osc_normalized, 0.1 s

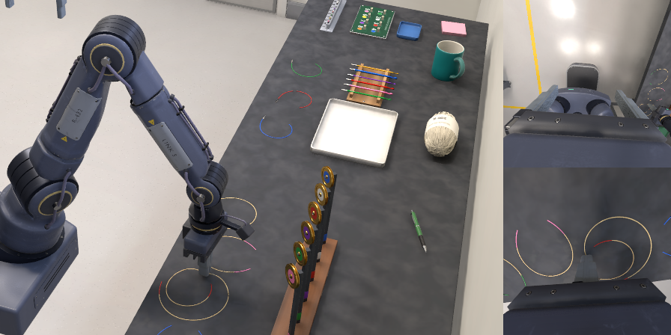R 113 -523 882, 1 -1 -100, -99 11 -1, 0. L 376 -39 1254, 0 0 -100, 0 -100 0, 110. Camera -1044 -872 2069, 78 18 -61, 28 -96 7

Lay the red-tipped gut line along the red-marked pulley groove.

[-0.001, 0.002, 0.066, -0.033, -0.043, -0.025, 0.99, 0.000, 0.000, 0.000, 0.000, 0.000, 0.000, -1.00]
